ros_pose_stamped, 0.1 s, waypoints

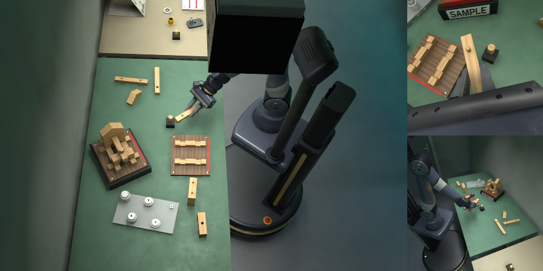R 344 245 108, 22 64 -73, 97 -24 8, 22. Base. Camera -203 1100 1620, 24 -45 -86, -81 -58 8
pose: {position: {x: 0.3444, y: 0.2453, z: 0.1085}, orientation: {x: -0.724, y: -0.584, z: -0.310, w: 0.195}}
gripper: {position: 0.0217}
base: {forward: 0.0000, left: 0.0000, turn_left: 0.000}

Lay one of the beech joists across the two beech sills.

pose: {position: {x: 0.3059, y: 0.2807, z: 0.1055}, orientation: {x: -0.635, y: -0.684, z: -0.273, w: 0.232}}
gripper: {position: 0.0098}
base: {forward: 0.0000, left: -0.0001, turn_left: 0.000}
